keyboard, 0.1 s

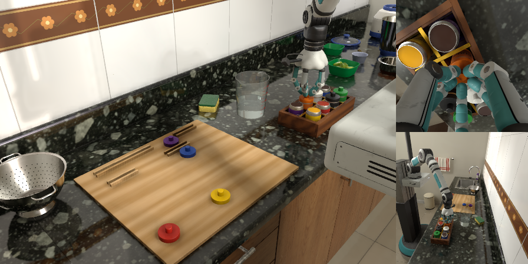R 363 510 1141, 0 100 0, 58 0 82, 17, tips 0 -17 147, 16 -6 146, 10 14 146, -10 13 146, -15 -5 146. Base. Camera 1463, -2 50 86, 100 3 0

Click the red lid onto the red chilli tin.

> a7 r6 s9 z9 middle 1 1 1
